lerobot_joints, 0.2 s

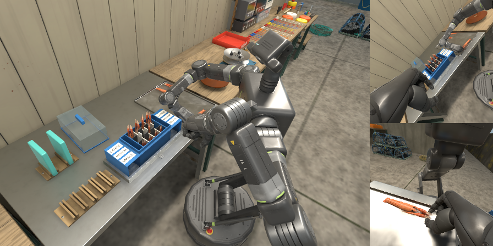R joints 71 39 -89 97 112 -101 -77, 290 -194 869, -26 -38 -89, -83 56 0, 5, tips 15 32 124, 16 60 126, 7 44 74, -10 41 66, -22 39 59. L joints -5 95 57 121 129 -91 -3, 261 302 1236, 0 0 -100, -65 76 0, 9, tips 15 -30 124, 16 -65 126, 6 -43 74, -10 -40 66, -21 -40 59. Torso joints 311. Base. Camera 300 783 1753, 2 -73 -68, -99 -9 7
{"right_j1.pos": 70.7, "right_j2.pos": 39.2, "right_j3.pos": -89.4, "right_j4.pos": 97.0, "right_j5.pos": 111.8, "right_j6.pos": -101.1, "right_j7.pos": -77.0, "right_grip.pos": 6, "right_thumb_x.pos": 15.4, "right_thumb_y.pos": 31.6, "right_thumb_z.pos": 124.4, "right_index_x.pos": 15.6, "right_index_y.pos": 60.2, "right_index_z.pos": 125.6, "right_middle_x.pos": 6.6, "right_middle_y.pos": 43.8, "right_middle_z.pos": 74.3, "right_ring_x.pos": -9.8, "right_ring_y.pos": 40.6, "right_ring_z.pos": 66.0, "right_little_x.pos": -21.6, "right_little_y.pos": 39.3, "right_little_z.pos": 59.3, "left_j1.pos": -4.7, "left_j2.pos": 95.3, "left_j3.pos": 56.7, "left_j4.pos": 120.5, "left_j5.pos": 128.5, "left_j6.pos": -90.9, "left_j7.pos": -2.5, "left_grip.pos": 10, "left_thumb_x.pos": 14.9, "left_thumb_y.pos": -29.6, "left_thumb_z.pos": 124.3, "left_index_x.pos": 15.5, "left_index_y.pos": -64.6, "left_index_z.pos": 125.8, "left_middle_x.pos": 6.4, "left_middle_y.pos": -43.3, "left_middle_z.pos": 74.3, "left_ring_x.pos": -9.7, "left_ring_y.pos": -39.9, "left_ring_z.pos": 66.0, "left_little_x.pos": -21.4, "left_little_y.pos": -39.5, "left_little_z.pos": 59.1, "t1.pos": 311.3, "forward.pos": 0.0, "left.pos": 0.0, "turn_left.pos": 0.0}

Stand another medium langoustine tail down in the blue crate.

{"right_j1.pos": 70.8, "right_j2.pos": 40.0, "right_j3.pos": -89.0, "right_j4.pos": 98.2, "right_j5.pos": 111.6, "right_j6.pos": -100.6, "right_j7.pos": -77.1, "right_grip.pos": 0, "right_thumb_x.pos": 15.4, "right_thumb_y.pos": 36.6, "right_thumb_z.pos": 123.4, "right_index_x.pos": 16.6, "right_index_y.pos": 56.2, "right_index_z.pos": 124.6, "right_middle_x.pos": 6.6, "right_middle_y.pos": 43.8, "right_middle_z.pos": 71.4, "right_ring_x.pos": -9.8, "right_ring_y.pos": 40.6, "right_ring_z.pos": 63.1, "right_little_x.pos": -20.6, "right_little_y.pos": 39.3, "right_little_z.pos": 56.3, "left_j1.pos": -4.7, "left_j2.pos": 95.4, "left_j3.pos": 56.7, "left_j4.pos": 120.5, "left_j5.pos": 128.5, "left_j6.pos": -90.9, "left_j7.pos": -2.5, "left_grip.pos": 10, "left_thumb_x.pos": 14.8, "left_thumb_y.pos": -29.6, "left_thumb_z.pos": 124.3, "left_index_x.pos": 16.1, "left_index_y.pos": -64.8, "left_index_z.pos": 125.8, "left_middle_x.pos": 6.3, "left_middle_y.pos": -43.3, "left_middle_z.pos": 74.5, "left_ring_x.pos": -9.8, "left_ring_y.pos": -40.6, "left_ring_z.pos": 65.5, "left_little_x.pos": -21.2, "left_little_y.pos": -39.5, "left_little_z.pos": 58.5, "t1.pos": 311.3, "forward.pos": 0.0, "left.pos": 0.0, "turn_left.pos": 0.0}
